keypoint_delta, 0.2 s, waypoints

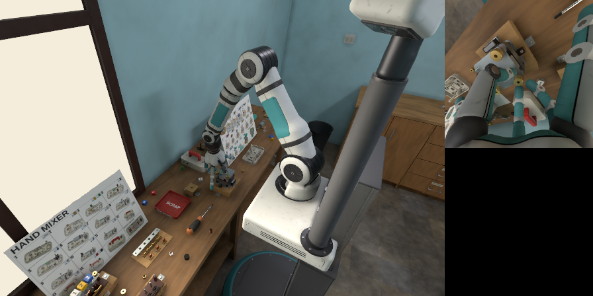R -13 837 910, 10 99 9, -87 5 49, 26, tips 0 -21 147, 112 -36 130, 13 17 146, -12 17 146, -112 -36 130. Base. Camera 958, 1 60 80, 100 -2 0

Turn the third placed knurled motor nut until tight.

R500500499492500508505498498t500504500i500500500m498497501r502497501l500500500 B500500500
